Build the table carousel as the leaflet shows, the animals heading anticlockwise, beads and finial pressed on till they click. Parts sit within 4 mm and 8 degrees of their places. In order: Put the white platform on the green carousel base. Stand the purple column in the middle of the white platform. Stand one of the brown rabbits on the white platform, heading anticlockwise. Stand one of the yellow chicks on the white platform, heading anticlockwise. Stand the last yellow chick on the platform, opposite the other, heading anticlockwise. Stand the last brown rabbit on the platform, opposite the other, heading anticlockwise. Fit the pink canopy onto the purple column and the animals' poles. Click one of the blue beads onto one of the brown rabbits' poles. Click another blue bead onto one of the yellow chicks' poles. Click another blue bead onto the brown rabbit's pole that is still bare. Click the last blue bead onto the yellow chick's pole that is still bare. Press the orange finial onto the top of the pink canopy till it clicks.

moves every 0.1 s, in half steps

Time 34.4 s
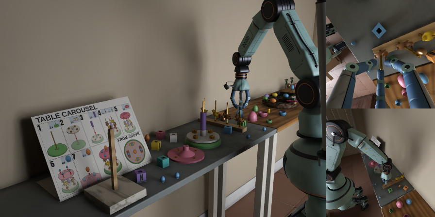C515 R599603633503600497516503599020t500482647i516509647m485509647e615483573

Rt500501500
Rt500505500i495497500m505497500
Rt500505500
Rt500505500i495497500m505497500
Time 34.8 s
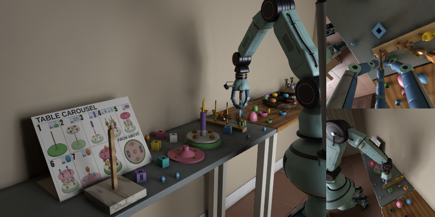C515 R599603633502600497516503599011t500487647i512507647m488507647e615483573

Rt500505500i495497500m505497500
Rt500505500i495497500m505497500
Rt500505500i495497499m505497499
Rt500502499i497498498m503498498
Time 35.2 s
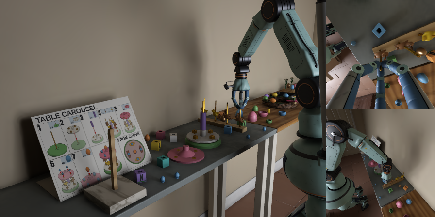C515 R599603633502600497516503599003t500491647i508505648m492505648e615483573

Rt500505497i492495495m508496495
Rt500508495i488493492m512493492
Rt500510494i487492491m513493491
Rt500509495i487493492m513493492
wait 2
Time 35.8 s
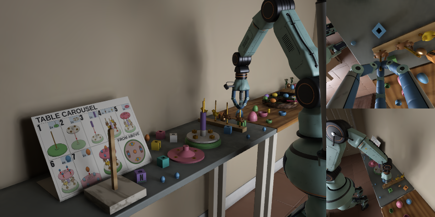C515 R599603633502600497516503599001t500492646i507504646m493504646e615483573

R500480500
R500460500500498500500
R500452494500486500500
R496454489500472500500
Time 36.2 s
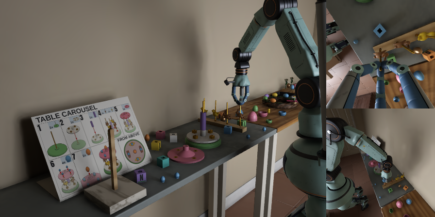C515 R599597633502600497514502599001t500492646i507504646m493504646e616480569

R484464476498456501500
R470474463498440501500
R459484465501432502500
R455488470499430503500
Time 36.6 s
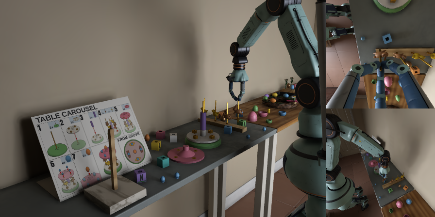C515 R593590627502600498469503595001t500492646i507504646m493504646e616476562

R454490479498432501500
R452490486498430501500
R450488488499430503500
R453488490499430503500
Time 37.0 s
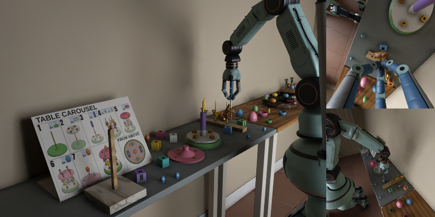C515 R582587623502600498425503566001t500492646i507504646m493504646e614476561

R453488492501430502500
R451488492500430500500
R452486494498430501500
R450486495499430503500
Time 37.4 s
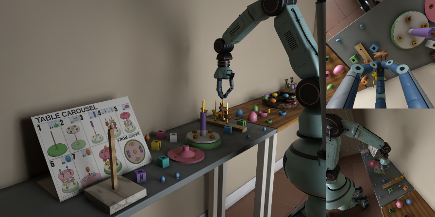C515 R573585621503600498403503525001t500492646i507504646m493504646e610477560

R446484494501430502500
R445482490501430502500
R438478488499430503500
R431476486498430501500t500509495i488493493m512493493
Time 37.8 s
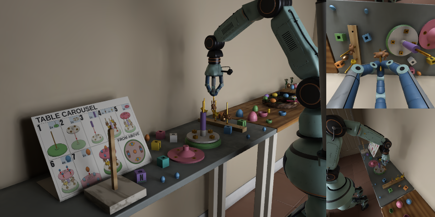C515 R559580620502600498406501465001t500492646i507504646m493504646e606479560

R419472477501432502500
R409468464501436502500
R414470445500448500500
R424476425500458500500
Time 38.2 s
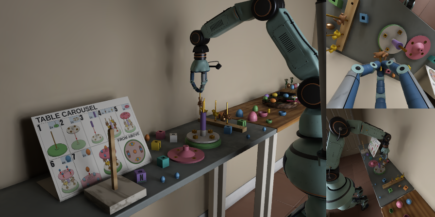C515 R541574612503600499433501426001t500492646i507504647m493504647e600481558

R448490407499460503500
R473506400499460503500
R493524410499458503500
R506536431498456501500
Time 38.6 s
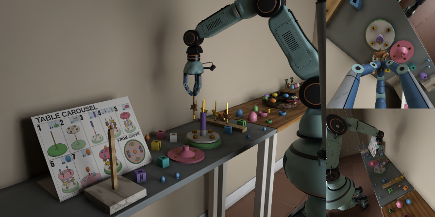C515 R533574594502600500455501411001t500492646i507505647m493504647e600478550

R506534458500462500500
R503526482500474500500
R502516493498486501500
hold
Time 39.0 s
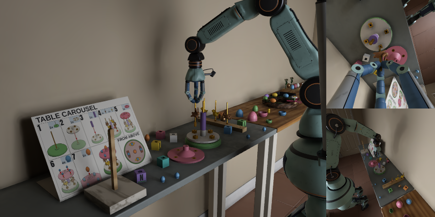C515 R534581585502600499480500402001t500492646i507505647m493504647e600478549

hold
hold
hold
hold
hold
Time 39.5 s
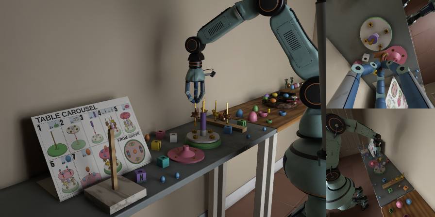C515 R534581585502600499480499402001t500492646i507505647m493504647e600478549

R501522502500494500500
R503542501498486501500
R503548501498484501500
R503540501500486500500
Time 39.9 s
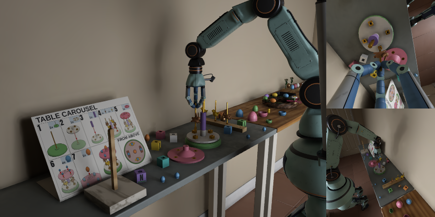C515 R535588586502600498488498401001t500492646i507505647m493504647e597480550

R502522499500492500500
hold
R500500500
hold
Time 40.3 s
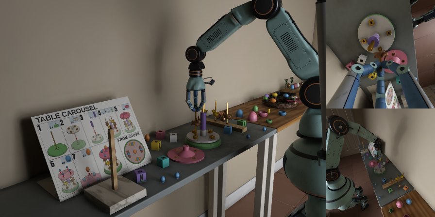C515 R535591585502600498491498400001t500492646i507505647m493504647e596480551

hold
hold
hold
R500504500
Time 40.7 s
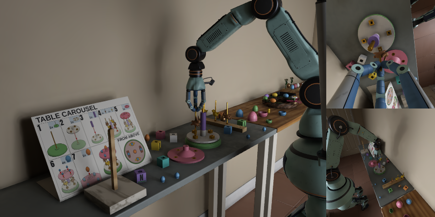C515 R535591586502600498491498400001t500492646i507505647m493504647e596481551

R497510499
R497512499
R500510500
R500510500
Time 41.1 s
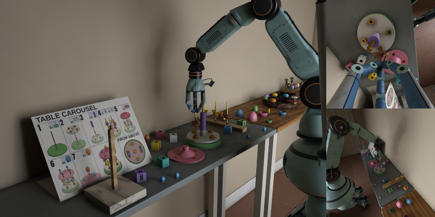C515 R534592585502600498491498400001t500492646i507505647m493504647e595481551

R500508500
hold
hold
R500498500
R500490500
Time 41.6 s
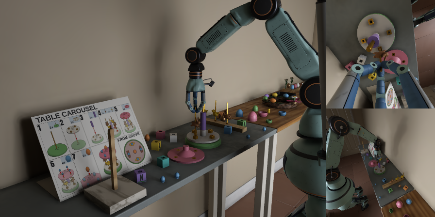C515 R535592585502600498491498400001t500492646i507505647m493504647e596481551

R500490500i488492492
hold
hold
hold
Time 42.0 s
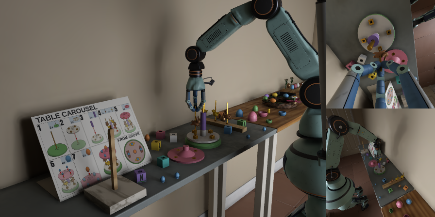C515 R535591585502600498491498400001t500492646i507504647m493504647e596481551

hold
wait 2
R500506500
R500510500
R500512500
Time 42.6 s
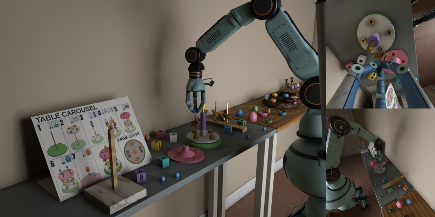C515 R535593585502600498491498400001t500492646i507504647m493504647e596481551

R500510500
R500506500
hold
hold
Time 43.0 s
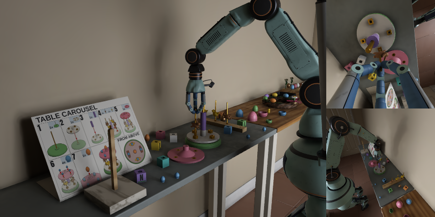C515 R535594585502600498491498400001t500492646i507504647m493504647e595481552

R500514500
R500526500
R500520500
hold
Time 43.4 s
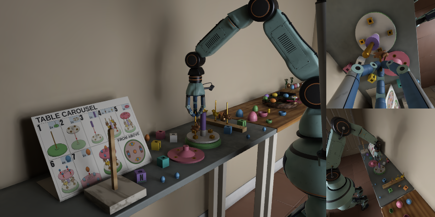C515 R535597585502600498491498400001t500492646i507504646m493504647e594483552

hold
Rt500506497i491494495m510495495
Rt500502499i497498498m503498498
Rt500499500i501501500m499500500
Rt500497500i503502500m497502500
Rt500495500i504502500m496502500
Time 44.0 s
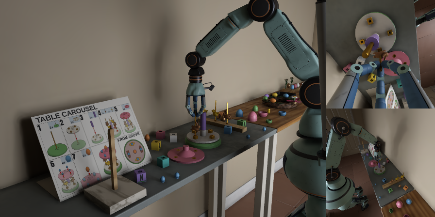C515 R535597585502600498491498400005t500490646i509506647m491505647e594482552

Rm497502500
Rt500498500i503501500m497502500
Rt500499500
hold
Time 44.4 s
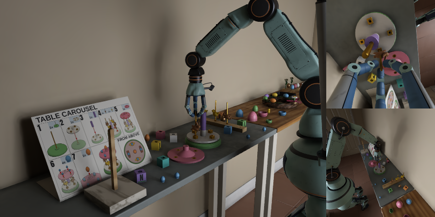C515 R535597585502600498491498400012t500486646i513507647m487507647e594483552

hold
hold
R500480500t500497501i502502500m498501500
R499458503
R497440511503500501500i502501500
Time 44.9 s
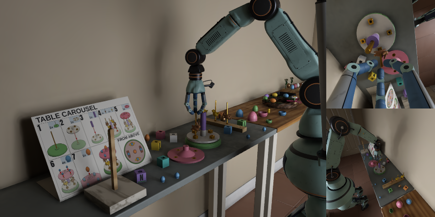C515 R535594585502600498491498400016t500484647i514508647m486508647e595481551

R498434528505500503500t500499500
R503442562507502502500
R509456596507502502500
R525480612506502505500
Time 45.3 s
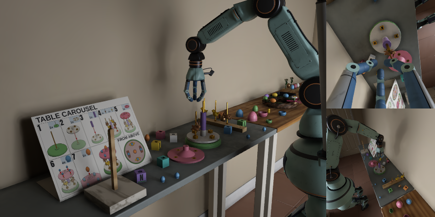C515 R535580599500600502490502401018t500483647i515509647m485508647e599480553

R540500613508502504500
R553512609509502503500
R562518602512502505500
R571522599514502506500
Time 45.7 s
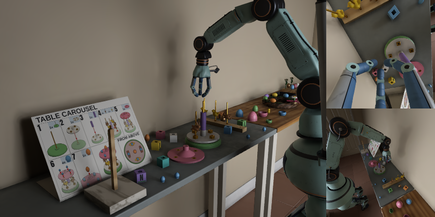C515 R546582623496600508488507401018t500483647i515509647m485508647e602482561

R576524596515502508500
R581524592517504507500
R580522588517504507500
R573516580515504508500
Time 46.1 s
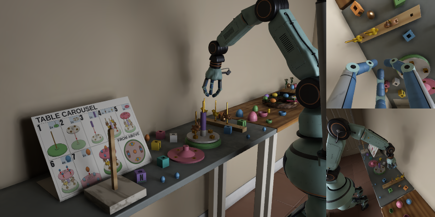C515 R560587641491598517486516402018t500483647i515509647m485508647e607482567

R565512572515504508500
R547508555510502505500
R528504537507502502500
R514500519
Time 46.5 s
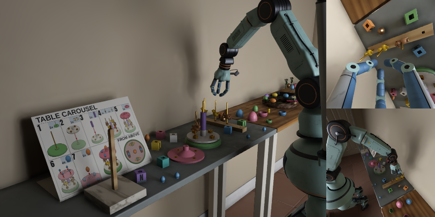C515 R573589656487596526483523404018t500483647i515509647m485508647e611483572

R504500505
R500500500
hold
hold
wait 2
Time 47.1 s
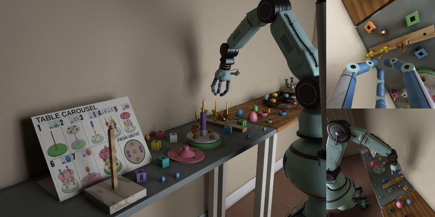C515 R574589656487596527483524405018t500483647i515509647m485508647e611483572

R497506505492500496500
R493512511487500493500
R490518516482500489500
R489520518477502488500
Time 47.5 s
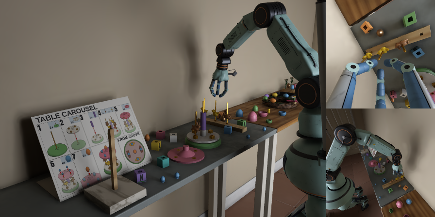C515 R572592659493599516484515402018t500483647i515509647m485508647e609488578

R489524518475502487500
R490526516475500487500
R493530511482500491500
R495532504490500495500
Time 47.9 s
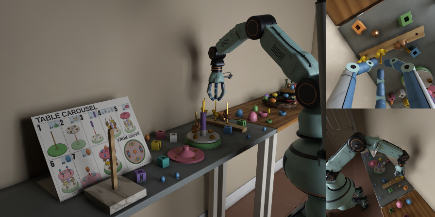C515 R571598661502600500483501401018t500483647i515509647m485508647e604500588

R498532501495500497500
R500532500
R500522500
hold
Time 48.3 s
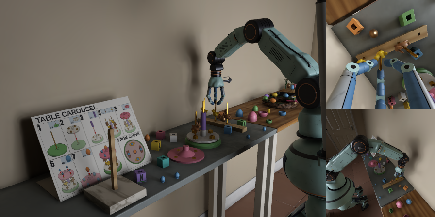C515 R570603661502600499483499401018t500483647i515509647m485508647e602504591

hold
hold
Rt500506500i495498500m505497500
hold
Rt500506500i495497500m505497500
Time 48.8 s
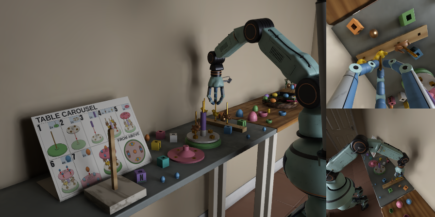C515 R570603661502600499483499401009t500488647i511507647m489506647e602504591

Rt500506500i495497500m505497500
Rt500506500i495497500m505497500
Rt500506500i495497500m506497500
Rt500503498i496497497m505497497
Rt500506495i491494493m510495493
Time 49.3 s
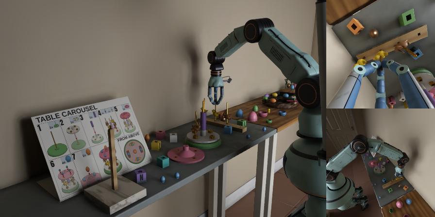C515 R571603661502600499483499401002t500492648i509505648m492505648e603504591

Rt500510493i486492490m514492490
Rm513493491
Ri487493492
Rt500509495m512494492
